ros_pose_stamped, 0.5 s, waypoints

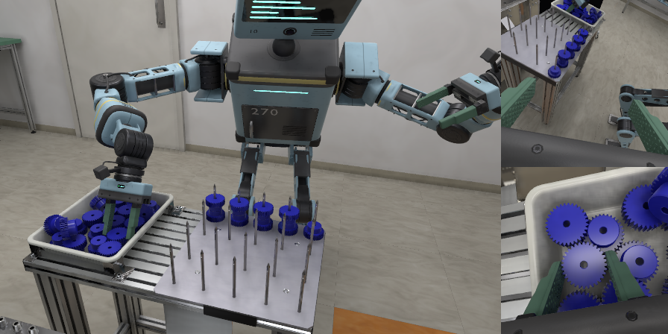R 677 -360 34, 52 -8 -85, -14 -99 1, 49. L 491 356 307, 6 -87 -50, -99 -12 8, 110. Base. Camera 1338 -5 555, -89 -7 -44, -9 100 3
right_pose: {position: {x: 0.6765, y: -0.3602, z: 0.0343}, orientation: {x: 0.960, y: -0.065, z: 0.271, w: 0.022}}
right_gripper: {position: 0.0491}
left_pose: {position: {x: 0.4912, y: 0.3565, z: 0.3074}, orientation: {x: 0.661, y: -0.559, z: 0.350, w: 0.359}}
left_gripper: {position: 0.1100}
base: {forward: 0.0000, left: 0.0000, turn_left: 0.000}

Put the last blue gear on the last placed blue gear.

right_pose: {position: {x: 0.6720, y: -0.3333, z: 0.0839}, orientation: {x: 0.961, y: -0.049, z: 0.271, w: 0.016}}
right_gripper: {position: 0.0391}
left_pose: {position: {x: 0.4911, y: 0.3562, z: 0.3074}, orientation: {x: 0.661, y: -0.559, z: 0.350, w: 0.359}}
